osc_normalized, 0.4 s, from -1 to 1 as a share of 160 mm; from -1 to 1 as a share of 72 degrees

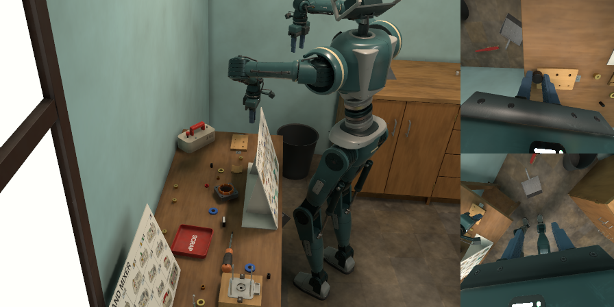R 430 -141 371, 0 -1 -100, 4 -100 1, 56. L 423 173 105, 0 -1 -100, -46 89 -1, 21. Base. Camera -878 1694 1275, 57 -60 -56, -72 -70 2

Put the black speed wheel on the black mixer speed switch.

[0.000, 0.000, 0.000, 0.000, 0.000, 0.000, -0.03, 0.462, 0.498, 0.039, 0.001, -0.002, 0.408, 0.82, 0.000, 0.000, 0.000]
